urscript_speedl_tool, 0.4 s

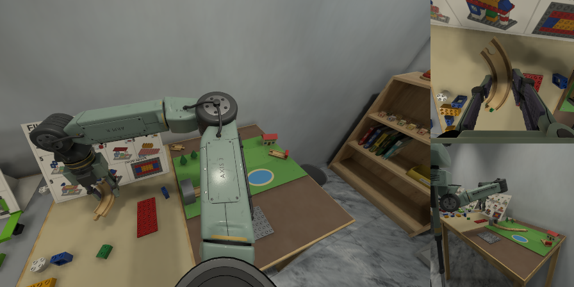R -358 458 285, -1 100 0, 89 1 45, 39. Base. Camera 555, 0 65 76, 100 0 0

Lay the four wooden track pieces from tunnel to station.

speedl(in_tool([0.006, 0.267, -0.017, -0.02, 0.00, -0.70]), a=5)
rq_move(195)
set_base([0.000, 0.000, 0.000])
